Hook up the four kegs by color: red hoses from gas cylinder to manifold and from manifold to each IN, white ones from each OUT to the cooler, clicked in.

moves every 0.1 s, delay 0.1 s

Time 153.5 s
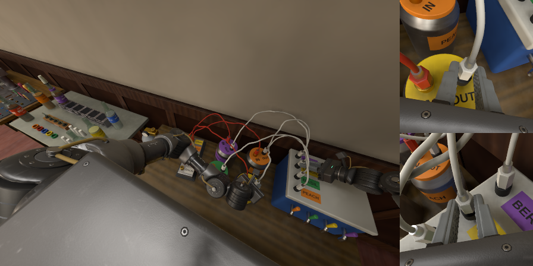C550 R633659328452560564579499561021e640597230 L571664305563565542556500417021e477615329

R500518499 L499513499
hold
hold
R500508500498500500500 L500506500499501502500
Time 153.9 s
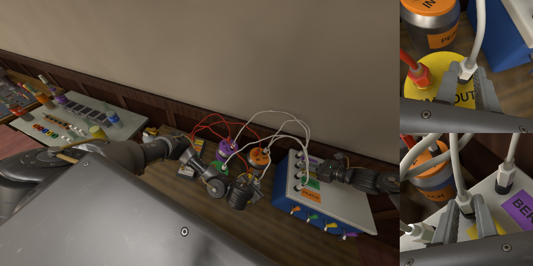C550 R634660329453561564580498560021e641598232 L571666305563565542556499417021e478617329

R500501500499500501500 L500501500500501501500
R500498500 L500499500
R500497500500499501500 L500497500
hold
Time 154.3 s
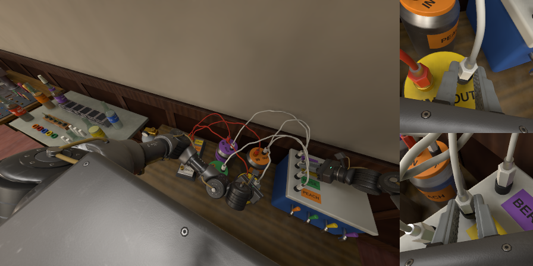C551 R633660327452561563580499560021e640598229 L570665304563565542556500417021e476616329

hold
hold
R499499499 L499499499500500500500
hold
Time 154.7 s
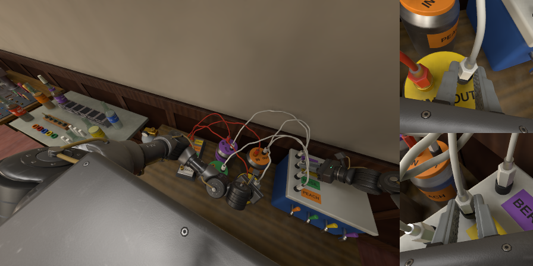C551 R632660327451561563579500561021e640597230 L570665304562566541555500417021e475617328

hold
R499499499500500500500
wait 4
R499499500500500500510 L499499500500500500510
hold
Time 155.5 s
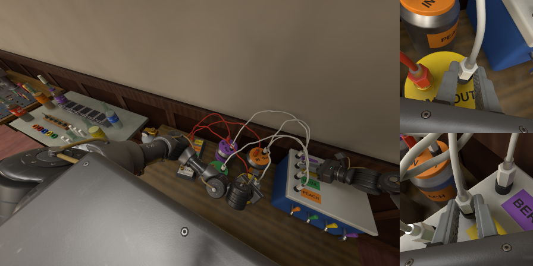C551 R632660327452561563579500561021e640598230 L570665304562566541556500417021e475617328

hold
R500500499 L499500500
R501499498 L498499499
R507492492500500498500 L493491495501501501500
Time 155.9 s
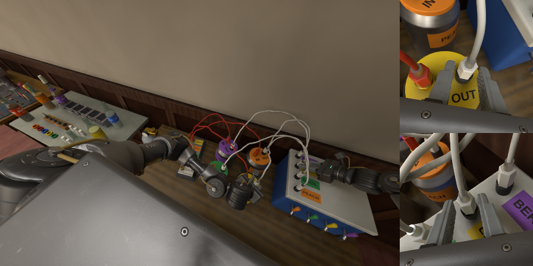C550 R633659328452561563579500561031e640598230 L570665304562566541555500417031e475617328

R511484483500500496500 L484483490500502504500
R512479469500499492500 L467482484500504510500
R507479457500498488500 L452488482500506514500
R498486451500497486500 L442498484500507517500
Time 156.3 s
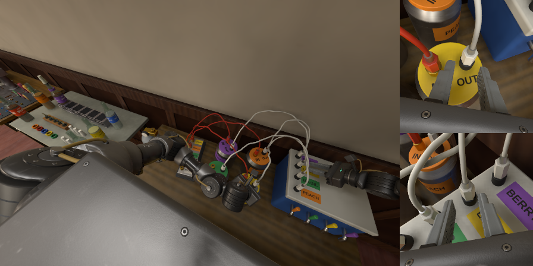C551 R636654319456564563579494561031e643595222 L561659300558572539552504415031e471618328

R488495451500497486500 L439509489500508518500
R479503452500497486500 L438519493500508518500
R474507453500497487500 L440523497501508518500
R470512453499497487500 L441525499500507518500e455509487
